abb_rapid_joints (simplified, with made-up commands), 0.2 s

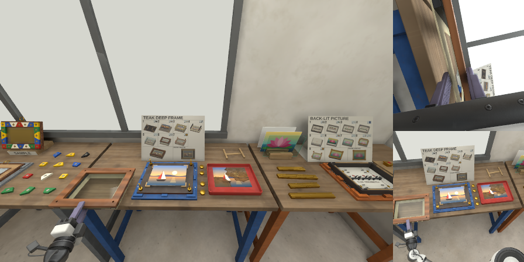R joints 61 -23 -121 96 -95 -48 -24, 599 493 44, 98 18 1, -1 1 100, 29. Torso joints 675. Base. Camera 261 1 629, 86 1 -51, 1 -100 0
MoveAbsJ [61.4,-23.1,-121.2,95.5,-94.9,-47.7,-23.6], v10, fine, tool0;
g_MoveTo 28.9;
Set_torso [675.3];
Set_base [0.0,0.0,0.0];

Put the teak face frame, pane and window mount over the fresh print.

MoveAbsJ [62.1,-24.6,-122.3,98.3,-94.3,-47.1,-27.7], v200, fine, tool0;
g_MoveTo 16.8;
Set_base [0.1,-0.2,0.0];
